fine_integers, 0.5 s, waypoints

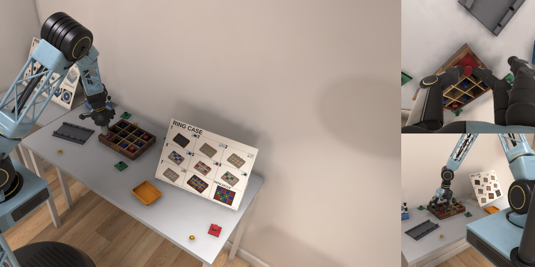R 638 80 872, 21 6 -98, 67 72 19, 16, tips 0 -20 176, 30 95 176, 0 19 178, -30 95 176. Camera -209 -905 1987, 67 35 -65, 54 -83 11
63769,8002,87156,10932,27555,1988,1610,0,-2028,17587,3034,9485,17585,0,1912,17765,-3034,9465,17628

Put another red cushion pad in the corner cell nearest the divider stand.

64233,7530,86060,11426,28380,2699,119,0,-1202,17256,3034,9448,17601,0,664,17302,-3034,9473,17621
